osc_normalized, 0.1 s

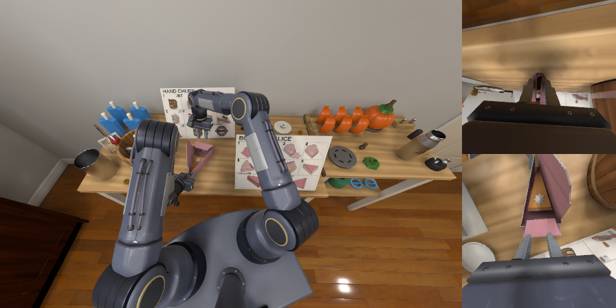R 604 -57 133, -13 10 -99, 58 82 0, 32. L 458 57 28, 61 -45 -65, 60 80 0, 22. Base. Camera 41 -24 780, 52 -18 -83, -33 -94 0

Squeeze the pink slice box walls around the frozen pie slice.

[0.000, 0.000, 0.000, 0.000, 0.000, 0.000, 0.42, -0.046, 0.010, 0.002, 0.001, 0.003, -0.047, 0.65, 0.000, 0.000, 0.000]
